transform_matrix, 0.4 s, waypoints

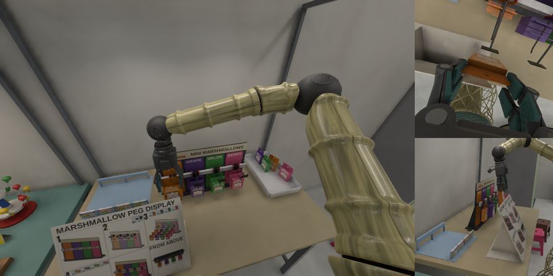R 504 147 304, -20 -5 -98, 23 -97 0, 69. Base. Camera 139 -1 760, 84 0 -55, 0 -100 0
matrix: 0.952 0.233 -0.200 0.504 0.228 -0.973 -0.046 0.147 -0.205 -0.002 -0.979 0.304; gripper: 0.069
base: 0.000 0.000 0.000

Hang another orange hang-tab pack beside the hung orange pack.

matrix: 0.970 0.233 -0.066 0.508 0.232 -0.973 -0.014 0.147 -0.067 -0.002 -0.998 0.188; gripper: 0.067
